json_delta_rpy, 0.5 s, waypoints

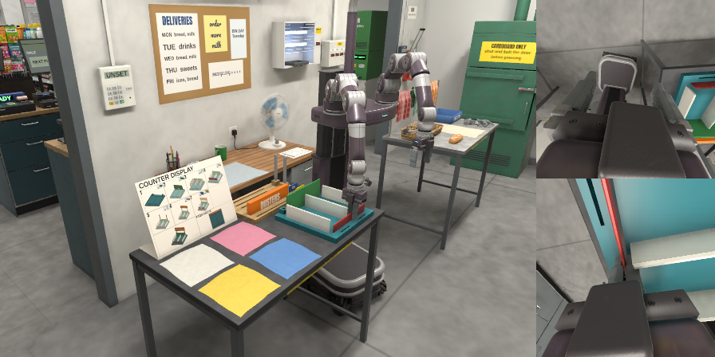R 417 -401 43, 0 0 -100, -97 -26 0, 8. L 458 -25 223, 0 0 -100, 0 -100 0, 94. Base. Camera 1468 -1557 832, -77 52 -37, 56 83 -1

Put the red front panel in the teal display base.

{"right": {"position": {"x": -0.6, "y": 0.0, "z": -0.4}, "rotation": {"roll": 0.1, "pitch": 0.1, "yaw": 0.0}, "grip": 0.23}, "left": {"position": {"x": 0.7, "y": -0.8, "z": 0.1}, "rotation": {"roll": 0.1, "pitch": 0.1, "yaw": 0.0}}, "base": {"forward": 0.1, "left": 0.0, "turn_left": 0.0}}
